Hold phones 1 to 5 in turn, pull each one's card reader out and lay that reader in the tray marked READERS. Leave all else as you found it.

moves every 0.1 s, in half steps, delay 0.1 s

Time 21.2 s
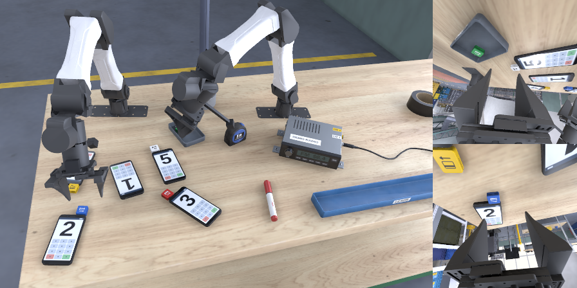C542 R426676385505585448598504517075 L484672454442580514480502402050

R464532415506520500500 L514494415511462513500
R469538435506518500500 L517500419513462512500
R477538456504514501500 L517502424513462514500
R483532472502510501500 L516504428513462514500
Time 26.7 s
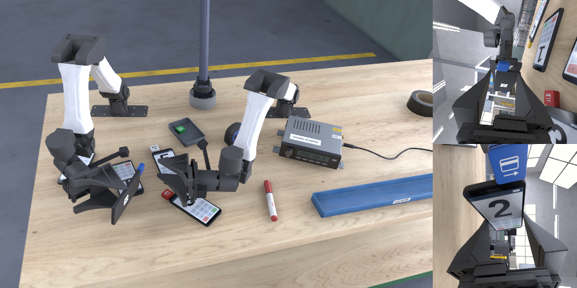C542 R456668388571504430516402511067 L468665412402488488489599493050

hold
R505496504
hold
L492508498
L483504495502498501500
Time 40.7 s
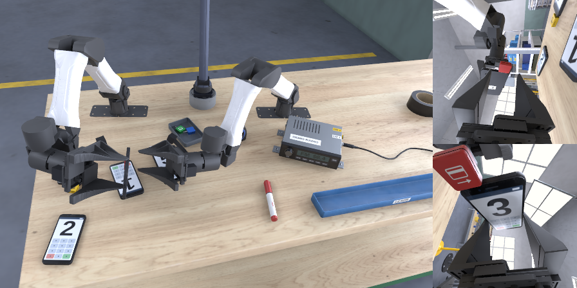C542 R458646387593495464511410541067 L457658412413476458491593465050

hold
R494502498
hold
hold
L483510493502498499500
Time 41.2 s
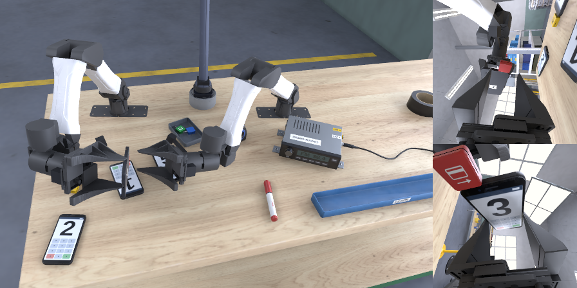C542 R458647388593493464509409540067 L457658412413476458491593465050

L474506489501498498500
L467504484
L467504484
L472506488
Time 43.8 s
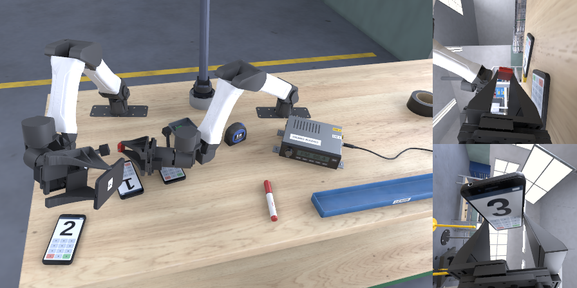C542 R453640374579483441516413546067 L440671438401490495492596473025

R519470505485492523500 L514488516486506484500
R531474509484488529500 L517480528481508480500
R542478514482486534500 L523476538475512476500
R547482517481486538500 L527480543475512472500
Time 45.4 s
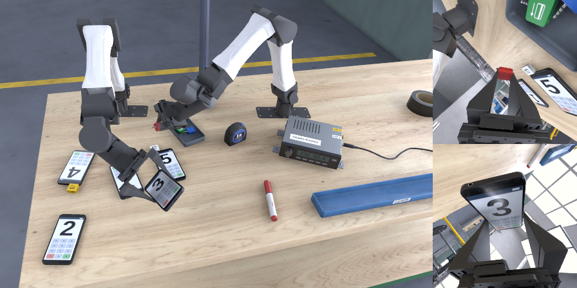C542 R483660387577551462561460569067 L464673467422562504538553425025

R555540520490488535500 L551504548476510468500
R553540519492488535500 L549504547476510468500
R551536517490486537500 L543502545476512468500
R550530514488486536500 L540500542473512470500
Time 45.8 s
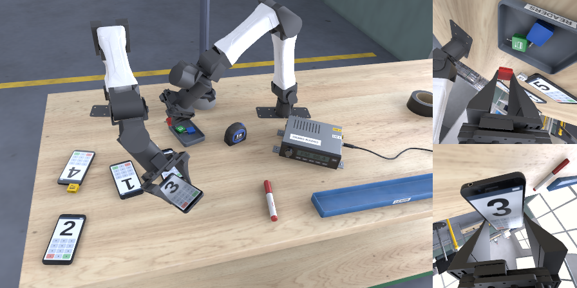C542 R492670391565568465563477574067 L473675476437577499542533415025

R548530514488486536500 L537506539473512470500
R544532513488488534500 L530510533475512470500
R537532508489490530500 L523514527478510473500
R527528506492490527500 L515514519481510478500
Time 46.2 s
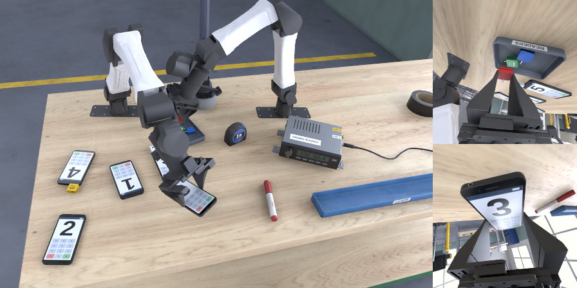C542 R499677395550580466560496580067 L480678483454589490540511409025

R519520499493492519500 L506514510486508484500
R514510496494494513500 L503516505491506487500
R510502494 L499512502
hold
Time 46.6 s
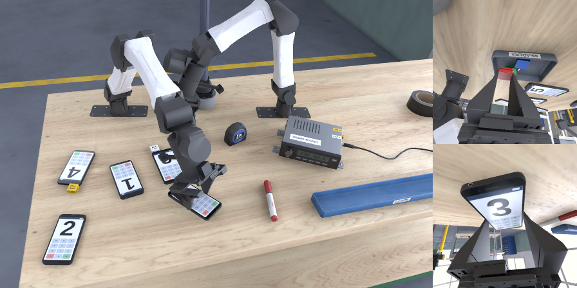C542 R501682397541585467557505582067 L482680485462591485537501407025

hold
hold
L499510504499500498500
R508496492 L500518506499498498500
R510506494 L498522506
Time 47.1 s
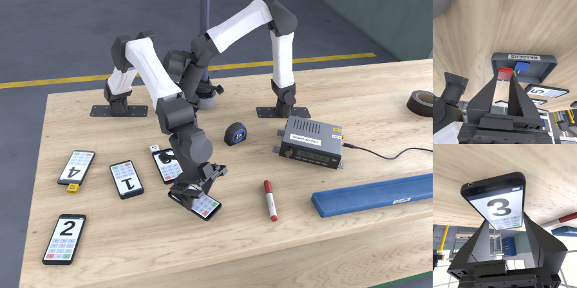C542 R501682397540585467557505582067 L482681486463592485537500407025

R511520497497498497500 L501526504
R511530497 L503532503
R506538502501498498500 L505536504
R502540507504498501500 L503534503
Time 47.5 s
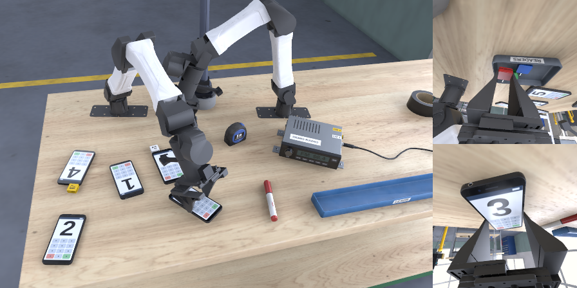C542 R502685396541585466557505582067 L481684486462591485538500407025

R499540512505498504500 L503528503
R500530508
R501520504502500501510 L504514501499498498510
L502512501499498498506
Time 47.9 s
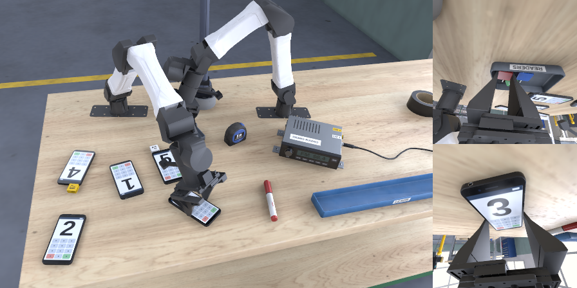C542 R501689397540586468557505582069 L481687486463592485538500407025

hold
hold
L503510503
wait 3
R501480502500500500500 L500488500500500500500
R498442499499504498500 L498464499499500502500
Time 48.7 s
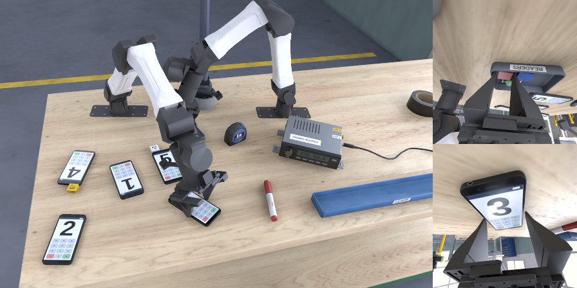C542 R501689397540585467557505582075 L481687486463591485538500407031

R474428505497516497500 L499448498499502504500
R449428511495528496500 L494434492496504507519
R416436524493534496500 L493428475495514511500
R393450534495538496500 L492426454492524512500
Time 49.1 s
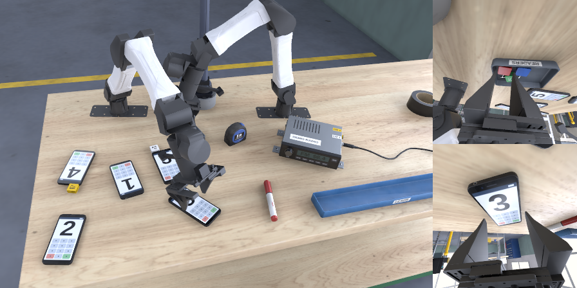C542 R495681400536586464566504575075 L482681485463592485536499407031

R379468547497538497500 L497436431493532510500
R379484553499536498500 L501446415491534510500
R377494561501534498500 L502450405491536510500
R379496561500532500500 L501452401491538510500
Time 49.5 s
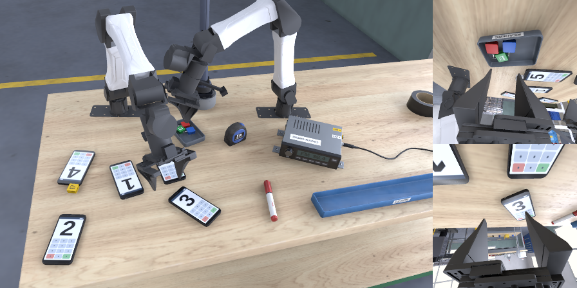C542 R473676408528585455581504558075 L482671472455589489517496402050

R379496559498532499500 L500458398493538509500
R382496556498532499500 L502468397493536509500
R381500560498530499500 L506476398494536507500
R383504562500528500500 L505478400494536507500
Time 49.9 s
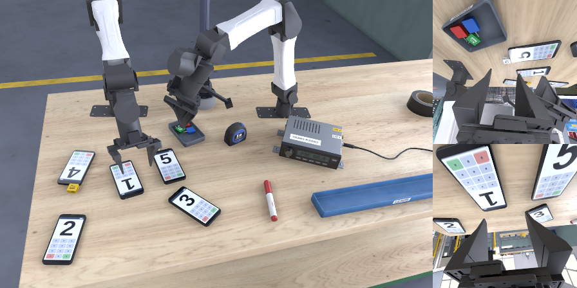C542 R450676419518585451591504541075 L482663453447585495493490401050

R382508564500528500500 L502478403493538509500
R383512562501530498500 L501482407493538509500
R382516564501532498500 L502490426495532509500
R386520563502534501500 L503496445496526507500
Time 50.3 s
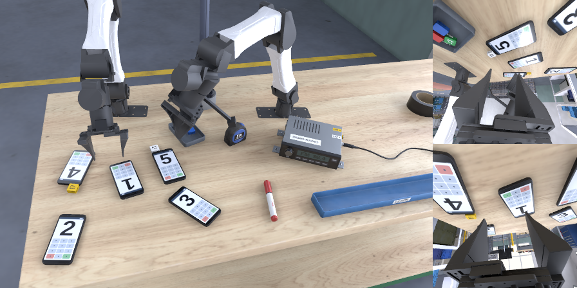C542 R428677430508585448597504522075 L482659436443582504470484406050

R401524555500532500500 L503502468499520504500
R421528544500528500500 L499506481499514502500
R448528529501522498500
R470526517502518499500
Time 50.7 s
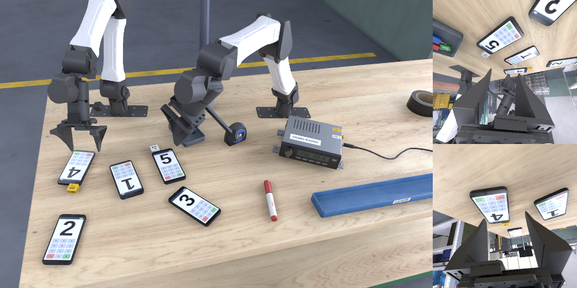C542 R410681440497585448600505502075 L483658430441580509460481410050

R487518509501512498500
hold
hold
hold
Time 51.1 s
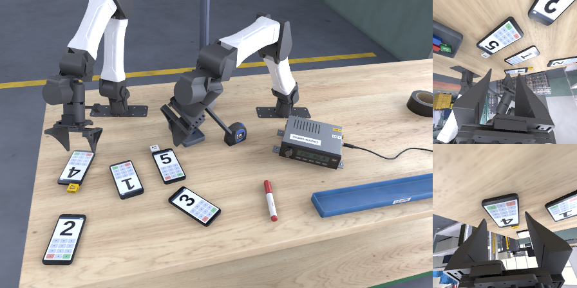C542 R407683441494585448600505496075 L483658430441580509460480411050

R495514505504500501500
R492522506
R492526506503498503500
R494526507
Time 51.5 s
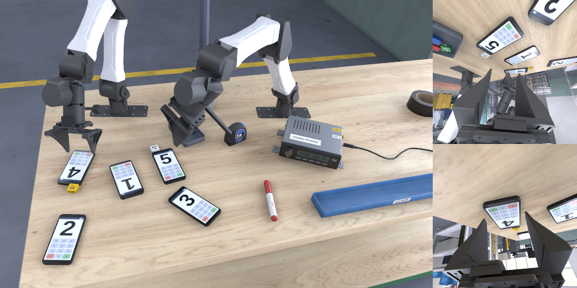C542 R407685441494586449600505496075 L483658430441580509460480411050

R496526505
R496526505
R497526503
R499522504
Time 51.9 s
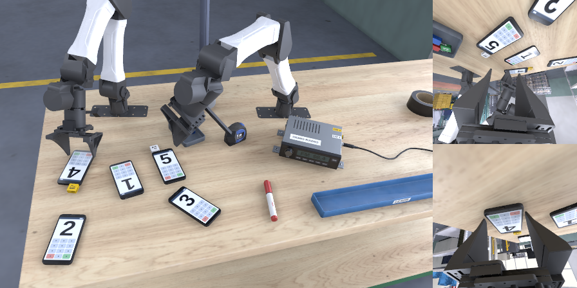C542 R406689441493586449600506497075 L483658430441580509460480411050

R499516504
R499514504502500501483
R499514504
hold
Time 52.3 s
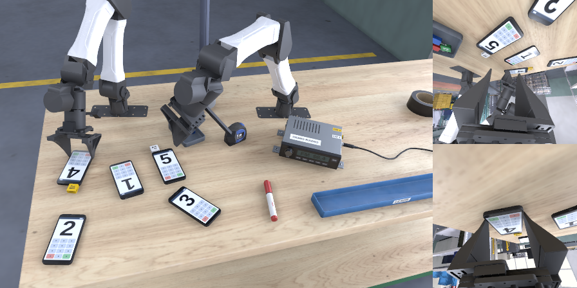C542 R406689441493586449600506497067 L483658430441580509460480411050

hold
R499510502502500501490 L499504496502502501500
R498484491496498501500 L499506489501506502500
R499456481489496503500 L495508482501510502500
R509438476488484505500 L489512472501514502500
R519430470486474506500 L482514468499516504500
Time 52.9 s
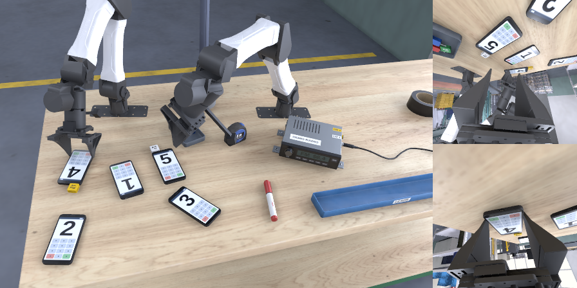C542 R407688442494586449600506498067 L482659429441580510457480412050

R535430466485462508500 L477520471499518504500
R546436471487458509500 L474524482501516502500
R553444475489456509500 L472526496
R557448476489456509500 L477526508502504501500
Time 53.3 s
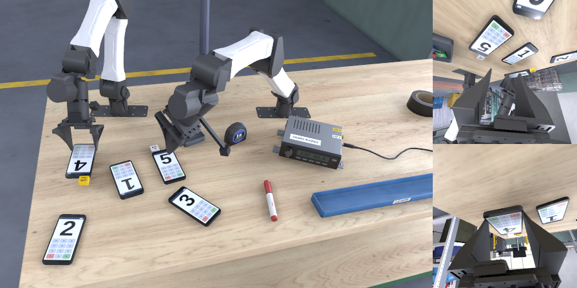C542 R413679439502585447597511520067 L477662424441579516448478417050

R558452477489456509500 L482518512
R560452478489456509500
R560458478491456510500
R562462478493458510500
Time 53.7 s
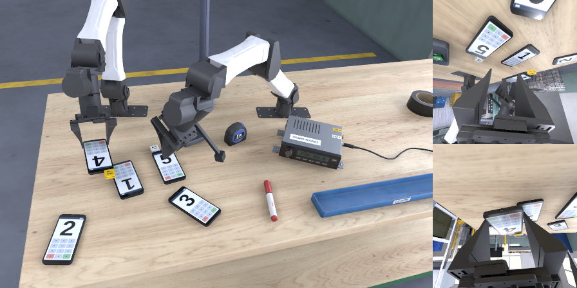C542 R424674438511585448587516546067 L475664424441579516447478418050

R564466481493458510500
R566468481493458509500
R565468483493456509500
R563468483493456509500
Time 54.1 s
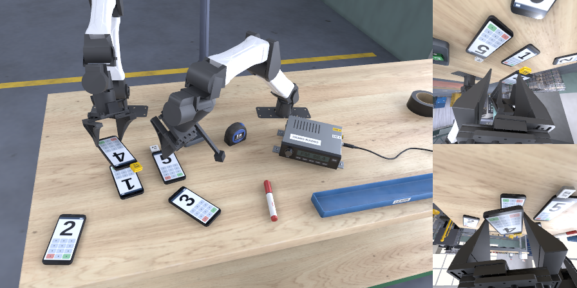C542 R435670437519586452571521567067 L475664424441579517447478418050

R559468483492460506500
R550472485493468504500
R537476488493476502500
R526480489494482500500
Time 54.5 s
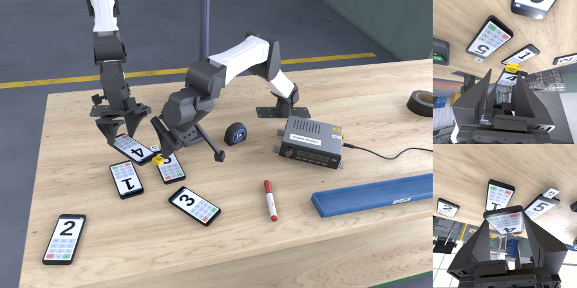C542 R444667436526587457553525581067 L475664424441579517447478418050

R518484488
hold
R512484487
hold
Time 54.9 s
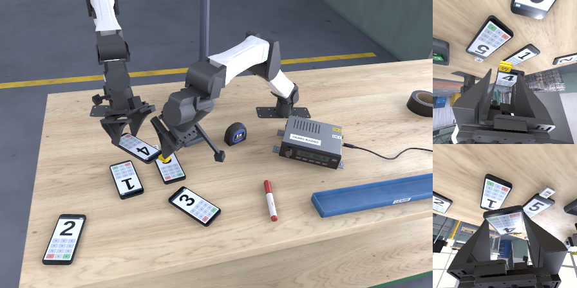C542 R446667436527587458549525584067 L475664424441579517447478418050

L494502507
L487504509499500502500
L482510512497500503500
L480526513498498501500
L480534511501498498500
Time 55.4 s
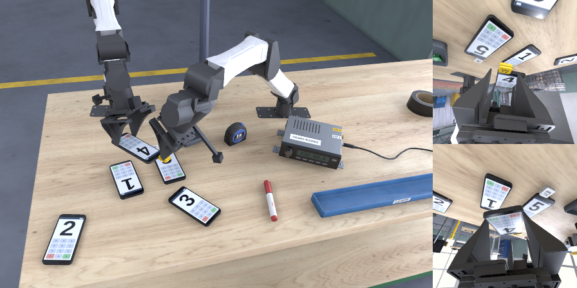C542 R446667436527587458549525584067 L473668425441579517447478418050

L482522505
L487512503
L491512502
hold
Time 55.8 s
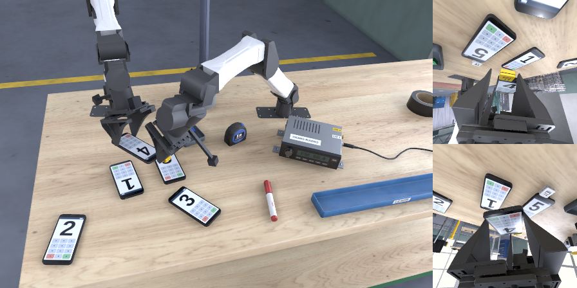C542 R446667436527587458549525584067 L471671426440579516448477418050

L499512504501500498465
hold
hold
hold
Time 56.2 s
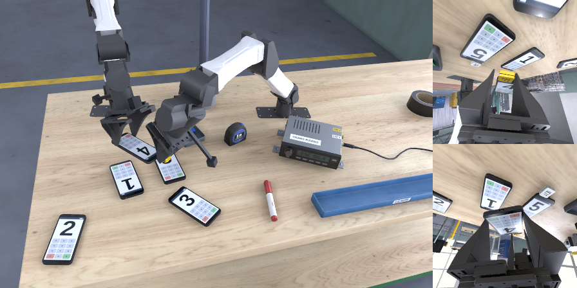C542 R446667437527587458548525584067 L470671426440579516448477418026

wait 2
R497492497499498502500 L516512494500496492500
R474504520509502513500 L543520475497488482500
R455512541519504522500 L563528460493484475500
R438520559527506530500 L586532445488478468500
R423524574533508538500 L607536430486474461500
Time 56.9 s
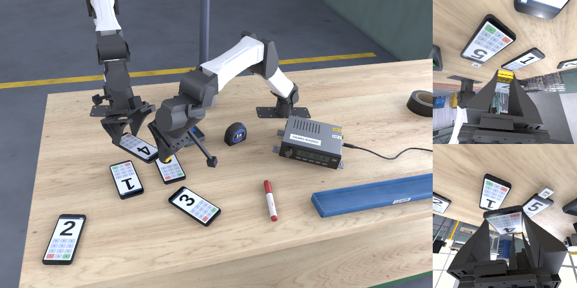C542 R445667437526588460548524584067 L472672425442580515449478417025

R408526588539510544500 L625538419483470456500
R395528599544510552500 L642540409481466449500
R396526604546510550500 L645536408482466453500
R435514567529504531500 L597526442490476468500
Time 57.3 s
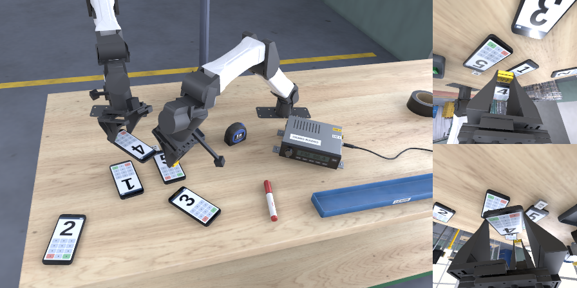C542 R435671447509596473548519585067 L485675416454589504455480413025

R468504531514500516500 L542520483
hold
L502514507
hold
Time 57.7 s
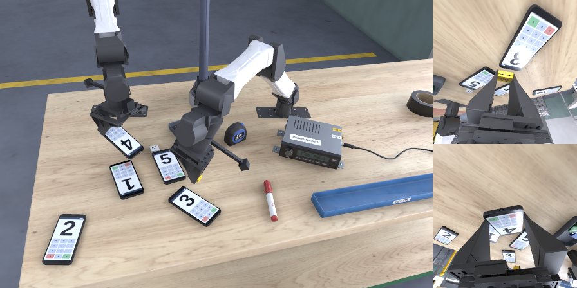C542 R430672453500598482548516587067 L494676411462592497460480411025

hold
R495496495494506498500 L497502510500496500500
R494494492491516493500 L496492515501488502500
R489494488486526490500 L497488532501480504500
R481496486485530487500 L498482545500474506500
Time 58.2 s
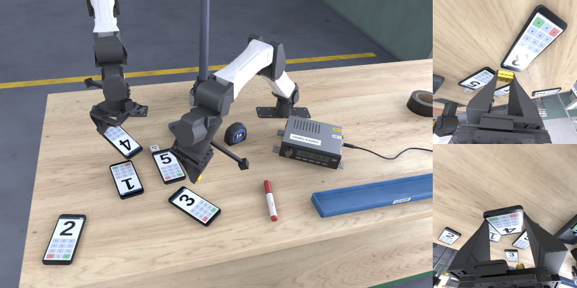C542 R429671453501598479555517582067 L493678414462592497466482408025

R476500483483534487500 L497476562502468509500
R471500477483538487500 L495472569501464511500
R470502475483540485500 L496476580502462509500
R468502474482540484500 L498484587504462509500
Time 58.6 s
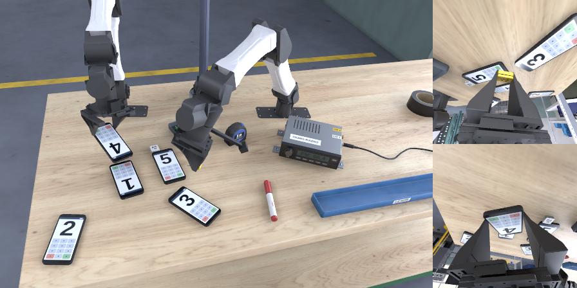C542 R424672450503596471573518565067 L493675426459591490488484402025

R466504474481540486500 L499492591504462507500
R466506474481540486500 L499494593506462508500
R466508472483540485500 L499494593506462508500
R466512472483540485500 L497492591506462510500
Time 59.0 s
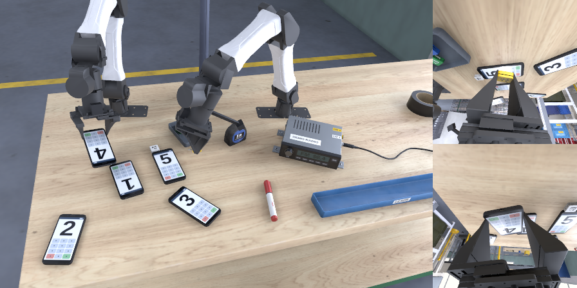C542 R417674446501592462589516543067 L492675444458589485513489401025

R468514472483540485500 L498496589504462509500
R468520474485540485500 L496498588504464509500
R469522477485540485500 L497504584504464507500
R469522477485538487500 L497508576506464508500
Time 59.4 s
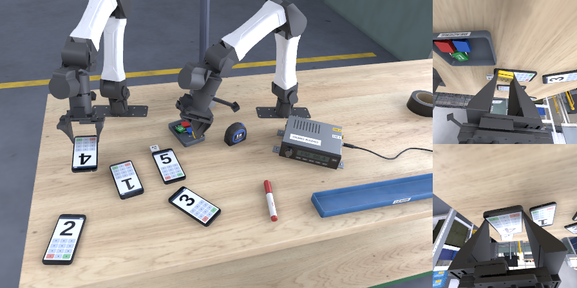C542 R411677442498589454598511518067 L492676460458588478536494407025

R475522478485534487500 L499512562504466507500
R483522481484528489500 L500516546504472507500
R490520485488522492500 L501520527503480505500
R493516488491516495500 L501520513501486502500
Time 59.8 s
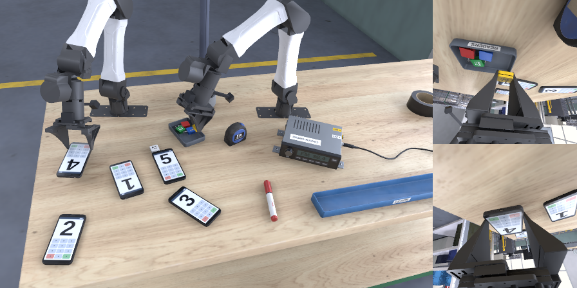C542 R407681440495586449600506500067 L492679469460588474552499415025

L501512504
L499506502
hold
hold
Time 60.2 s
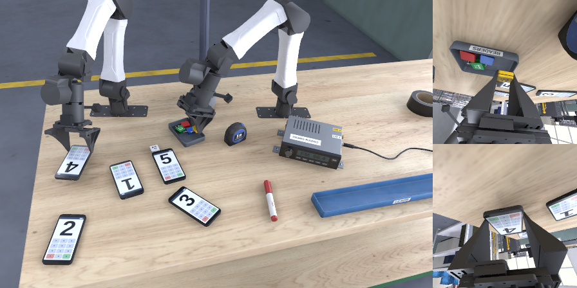C542 R407683440494586449600505495067 L492681470460588473555500417025

L500514506
R494500492 L498522508
R493508494497500503500 L498526508500498500500
R493518494 L496526505
R494526492497498503500 L499534504
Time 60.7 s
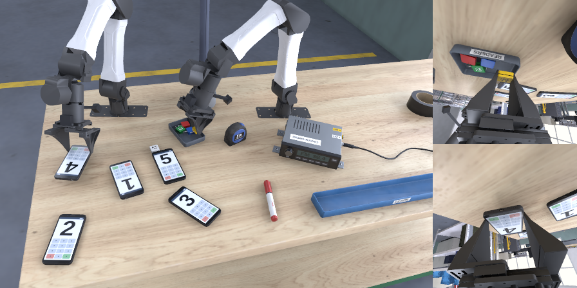C542 R407684440493586449600505495067 L491683471459587473556500417025

R496528493497498503500 L503538503
R498528499501500502500 L503534503
R498524506504500501500 L503526503
R499516504502500501500
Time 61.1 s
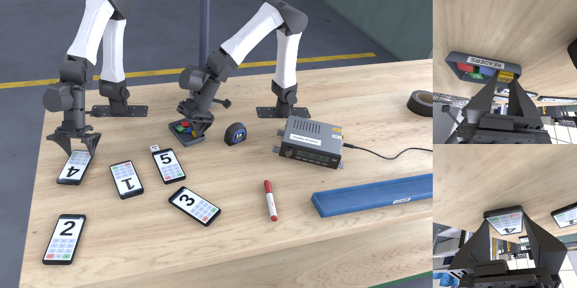C542 R407689441493587450600506496067 L491688471460587473556500417025

R501514504502500501510 L502512501499498498510
L504512501499498498506
hold
hold
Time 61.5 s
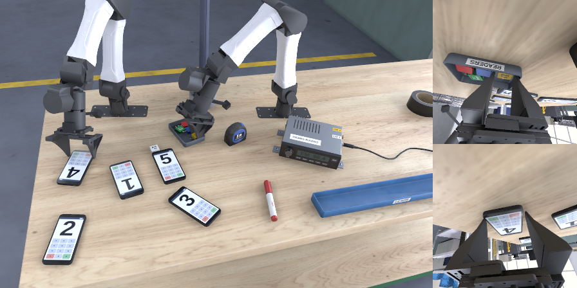C542 R407689441493586450600506496075 L491688471459587472556500417031

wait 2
R498482499500500500500 L500488500500500500500
R499454496498500499500 L496462499499500502500
R504442495501498490500 L494446500497498503500
R508446494504496480475 L491436495496492505500
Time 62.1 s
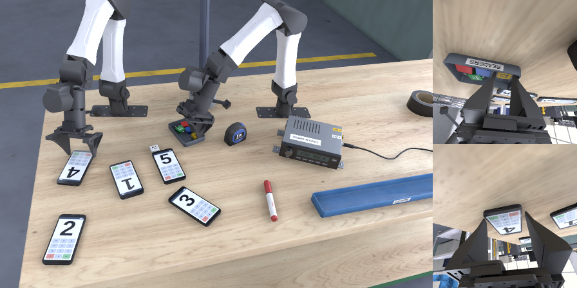C542 R407686442494588452600504496075 L492686471461588473556500417031

R518454495506494471500 L487446488496482505500
R527462499508494465500 L485458481499470504540
R534466503511494462500 L484468468499462502540
R536470506511494460500 L482476460499458502540
